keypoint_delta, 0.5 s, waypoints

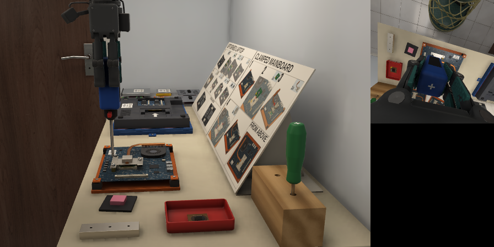R -163 124 840, 0 100 0, -7 0 100, 42. Base. Camera 365, 0 26 97, 100 0 0

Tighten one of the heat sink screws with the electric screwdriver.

R501515501497499504499500492 B500500500
